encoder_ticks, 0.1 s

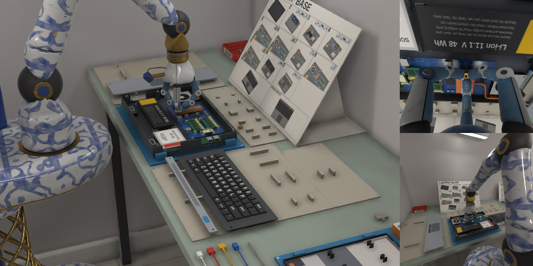R joints 0 16 3 121 -1 43 -60, 435 19 21, 0 0 -100, 45 89 0, 9, tips 0 -13 132, 11 6 132, -10 7 132. Torso joints 448. Base. Camera -69 -1615 832, 29 84 -46, 94 -34 -3
2044,2234,2080,3425,2037,2534,1370,9,0,-13,132,11,6,132,-10,7,132,448,0,0,2048

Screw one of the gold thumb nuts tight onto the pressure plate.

1993,2237,2022,3424,2064,2537,1670,0,0,-4,126,-1,-1,123,1,-1,123,448,0,0,2048
